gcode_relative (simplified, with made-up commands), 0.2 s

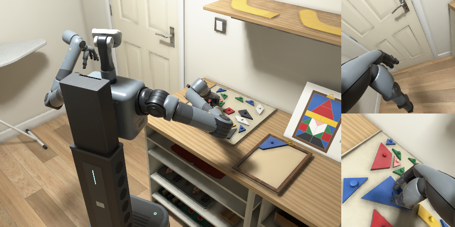R 536 -310 32, 0 0 -100, 90 -43 0, 3, tips 17 33 124, 25 60 125, 6 44 75, -13 40 66. L 450 426 228, 0 0 -100, -100 0 0, 96, tips 17 13 122, 29 -106 123, 6 -107 125, -18 -107 121. Base. Camera -999 -796 1105, 74 36 -57, 42 -91 -3

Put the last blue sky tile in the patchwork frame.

T1 G91 G1 X0.0 Y0.0 Z0.0 A0.0 B0.0 C0.0 S3.8
T1 M100 (thumb) 0.0 -2.4 0.0
T1 M100 (index) -0.7 -2.4 0.1
